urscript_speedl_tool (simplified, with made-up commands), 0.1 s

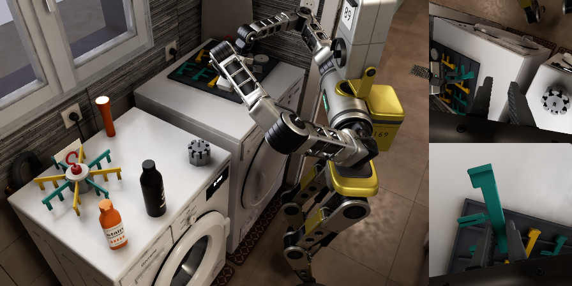R 81 859 1314, -24 97 0, -97 -24 -3, 16. L 81 680 982, 26 85 46, -42 53 -74, 24. Base. Camera 1915, 0 69 73, 100 0 0

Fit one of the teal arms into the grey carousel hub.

right: speedl(in_tool([0.158, 0.066, -0.034, -0.39, 0.26, -0.81]), a=5)
right: rq_move(255)
left: speedl(in_tool([-0.124, -0.003, 0.222, 0.65, 0.33, 0.39]), a=5)
left: rq_move(200)
set_base([0.000, 0.000, 0.00])
